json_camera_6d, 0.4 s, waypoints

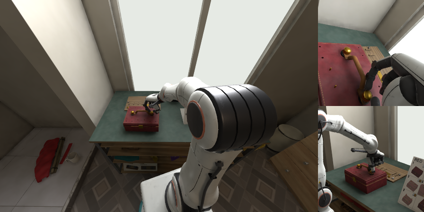R -53 45 820, -3 72 69, -61 -56 56, 0, tips 11 53 155, 38 81 158, 9 64 99, -14 59 88, -31 57 80. Base. Camera 709, 0 -74 -67
{"arm": {"position": [-0.053, 0.045, 0.820], "rotation": [-0.791, 0.403, -0.460, -0.611, -0.562, 0.558], "gripper": 0.000, "thumb": [0.011, 0.053, 0.155], "index": [0.038, 0.081, 0.158], "middle": [0.009, 0.064, 0.099], "ring": [-0.014, 0.059, 0.088], "little": [-0.031, 0.057, 0.080]}, "base": [0.000, 0.000, 0.000]}

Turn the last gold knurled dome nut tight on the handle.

{"arm": {"position": [-0.052, 0.047, 0.820], "rotation": [-0.795, 0.396, -0.459, -0.606, -0.554, 0.571], "gripper": 0.000, "thumb": [0.024, 0.053, 0.153], "index": [0.028, 0.079, 0.155], "middle": [0.009, 0.064, 0.098], "ring": [-0.014, 0.059, 0.087], "little": [-0.031, 0.057, 0.080]}, "base": [0.000, 0.000, 0.000]}
